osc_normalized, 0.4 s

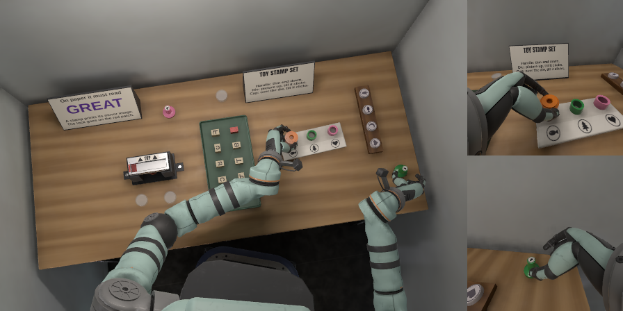R 475 -372 865, 65 -1 -76, 1 -100 3, 30, tips 12 10 105, 12 68 105, 5 37 62. L 532 -49 851, 38 -57 -73, -84 -55 -1, 19, tips 13 -17 104, 13 -59 105, 5 -38 53. Base. Camera 163 25 2205, 21 5 -98, 17 -99 -2

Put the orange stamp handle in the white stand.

[0.011, 0.003, -0.014, 0.000, 0.000, 0.000, 0.31, 0.000, 0.019, 0.003, 0.000, -0.016, 0.000, 0.000, 0.000, 0.000, 0.000, 0.000, 0.000, 0.000, 0.000, 0.000, 0.91, -0.001, 0.022, 0.006, -0.007, -0.020, 0.007, 0.000, 0.000, 0.000, 0.000, 0.000, 0.000]
